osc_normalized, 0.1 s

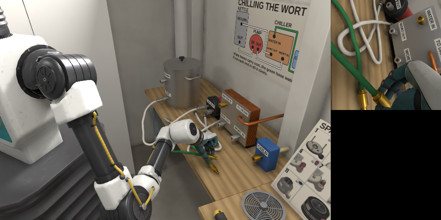R 384 -401 88, 8 -38 -92, 100 8 5, 14, tips 16 31 124, 24 60 125, 6 60 125, -10 42 56, -22 42 51. Base. Camera -308 -612 726, 75 43 -51, 47 -88 -5

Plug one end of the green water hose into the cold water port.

[-0.016, -0.040, 0.022, -0.002, 0.000, 0.083, 1.00, 0.000, 0.000, 0.000, 0.000, 0.000, 0.000, 0.000, 0.000, 0.000, 0.000, 0.000, 0.000, 0.000, 0.000, 0.000, 0.000, 0.000, 0.000]
